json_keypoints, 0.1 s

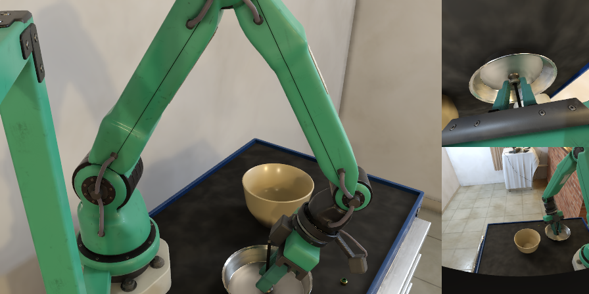R 240 -70 36, -48 14 -87, -41 -91 8, 22. Camera 72 -578 573, 15 87 -48, 99 -17 1
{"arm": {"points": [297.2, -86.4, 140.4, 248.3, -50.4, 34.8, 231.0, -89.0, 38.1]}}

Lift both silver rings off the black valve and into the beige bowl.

{"arm": {"points": [297.1, -86.4, 168.2, 246.4, -54.2, 62.9, 232.6, -85.1, 65.5]}}
